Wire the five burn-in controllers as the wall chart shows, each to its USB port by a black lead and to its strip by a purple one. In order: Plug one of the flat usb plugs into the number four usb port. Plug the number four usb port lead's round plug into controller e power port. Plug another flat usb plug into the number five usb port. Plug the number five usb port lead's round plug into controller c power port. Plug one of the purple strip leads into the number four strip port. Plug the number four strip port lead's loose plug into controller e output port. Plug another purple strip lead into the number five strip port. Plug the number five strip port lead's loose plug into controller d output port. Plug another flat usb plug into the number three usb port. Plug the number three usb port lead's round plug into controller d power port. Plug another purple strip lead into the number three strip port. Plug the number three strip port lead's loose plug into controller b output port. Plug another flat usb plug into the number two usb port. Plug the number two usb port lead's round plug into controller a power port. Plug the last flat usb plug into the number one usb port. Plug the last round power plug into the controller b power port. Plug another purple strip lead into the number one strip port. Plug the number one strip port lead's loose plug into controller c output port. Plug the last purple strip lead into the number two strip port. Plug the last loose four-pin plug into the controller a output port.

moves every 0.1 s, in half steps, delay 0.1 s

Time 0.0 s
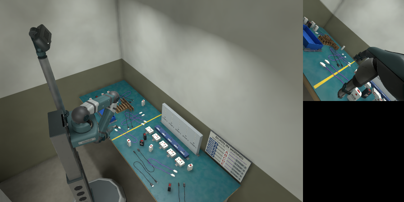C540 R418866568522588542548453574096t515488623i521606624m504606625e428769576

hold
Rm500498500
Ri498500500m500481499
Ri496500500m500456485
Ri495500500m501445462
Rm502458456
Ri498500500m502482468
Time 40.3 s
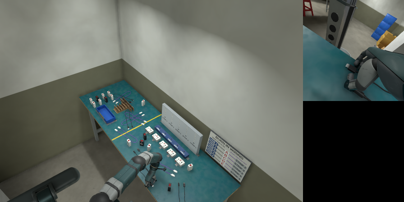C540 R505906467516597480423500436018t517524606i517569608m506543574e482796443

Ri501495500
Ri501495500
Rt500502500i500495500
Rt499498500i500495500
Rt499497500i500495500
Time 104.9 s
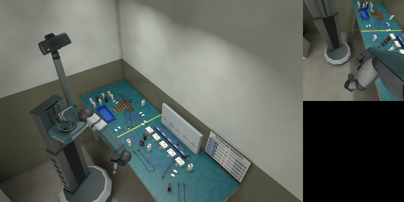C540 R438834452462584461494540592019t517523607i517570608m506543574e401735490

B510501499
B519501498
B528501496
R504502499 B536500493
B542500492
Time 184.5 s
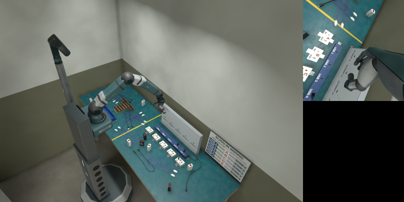C540 R531844611542578453478558578018t517524606i517570607m506544575e457729586

R446488544487472518500
R444490541487472518500
R445490540487470518500
R443490539487470518500
R443490537487472518500
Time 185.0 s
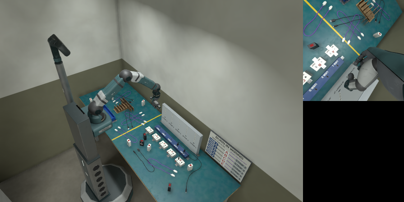C540 R518841622541579455452561564018t517524606i517570607m506544575e454729591

R442488533487472520500
R442488529487472518500
R442490529487472518500
R443490527487472518500
R443490525487472520500
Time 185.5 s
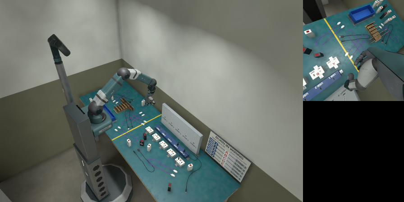C540 R503838631539581457428556541018t517524606i517570607m506544575e449729598

R443490523487472520500
R444490521489472520500
R446490517489472518500
R453492515491476517500
R464494508492482513500
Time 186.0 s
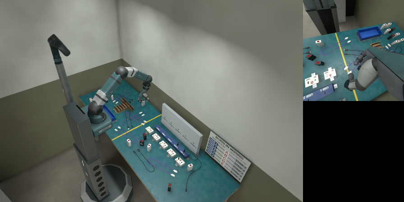C540 R486835638536583458411544512018t517524606i517570607m506544575e443731606

R477496504494488509500
R488498502
R496498501498498502500
hold
hold
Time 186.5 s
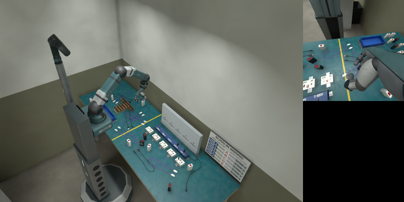C540 R481834639534584458408539503018t517524606i517570607m506544575e442731608

hold
R500500498
hold
B499500496
B498500490
B497500482
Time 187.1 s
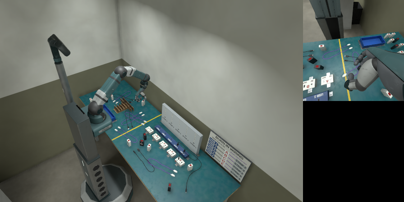C540 R482834638534584457408539504018t517524606i517570607m506544575e442731607

B495500474
R502500498 B494500467
B493500460
B491500453
R500500498500500500500 B490500447
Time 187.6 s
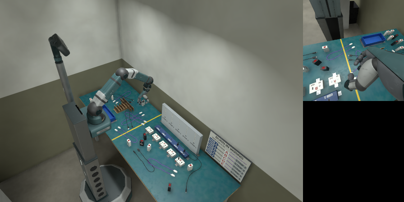C540 R490834625529584454409539514018t517524606i517570607m506544575e447731597

B489501441
R500500498 B488501435
B487501431
B486501427
B486501423
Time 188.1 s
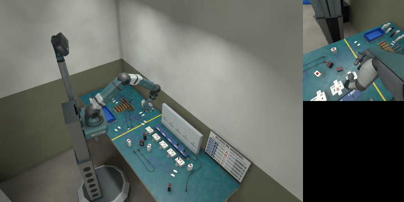C540 R500834595518584448415539535018t517524606i517570607m506544575e452731577

B485501419
R500500498 B484501417
B484501415
B484501414
B484501413
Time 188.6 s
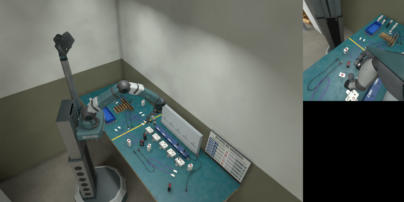C540 R503834553501584446429539559018t517524606i517570607m506544575e452731550

B483501413
B484501413
B484501414
B485501416
B485501420
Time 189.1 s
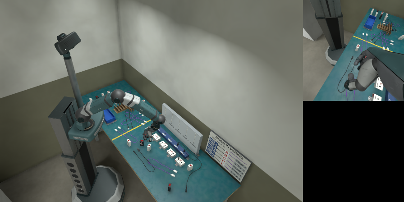C540 R492835512484584448451539578018t517524606i517570607m506544575e443731525

B485501423
B486501427
B487501431
B488501436
R502500502 B489501442
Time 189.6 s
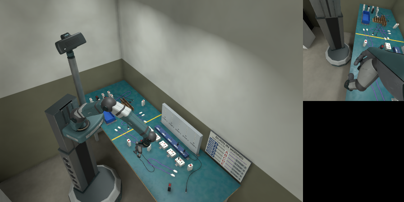C540 R473834480471584454473539588018t517524606i517570607m506544575e430731506

B490501448
B491501455
B493501462
B494501469
R502500502 B496501476
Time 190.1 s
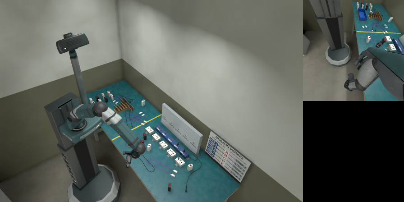C540 R457834463464584459489539591018t517524606i517570607m506544575e420731497

B497501483
R502500502 B498501490
B500501496
B505501499
B512501499
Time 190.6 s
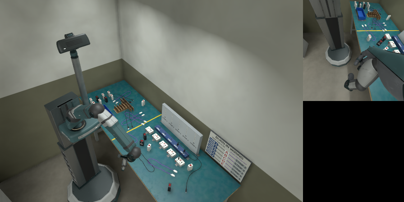C540 R453834460462584461493539592018t517524606i517570607m506544575e418731495

B520500497
B527500495
B532500493
B538500493
B545500492
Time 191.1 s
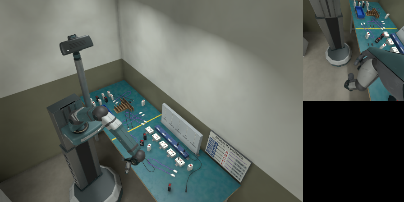C540 R462834451462584461493539592018t517524606i517570607m506544575e428731485

B551500492
B555500490
B559499490
B563499490
B568499491
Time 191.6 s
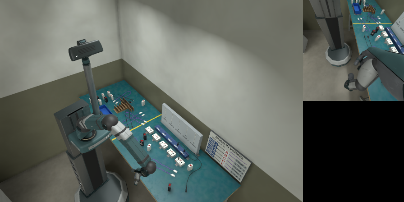C540 R480834429461584462496539592018t517524606i517570607m506544575e448731463

B571499491
B573499490
B574499491
B575499491
B576499491
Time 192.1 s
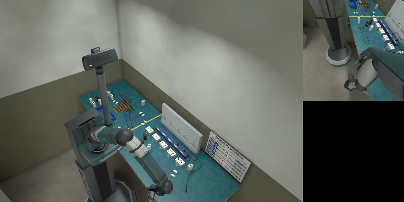C540 R502835402460584463498539592018t517524606i517570607m506544575e468731439

B575499491
B574499492
B573499492
B571499493
B568499493
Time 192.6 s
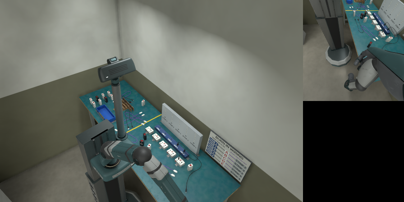C540 R528834367458584465502539592018t517524606i517570607m506544575e498731403

B564499493
B560499494
B556499495
B551500495
B545500496
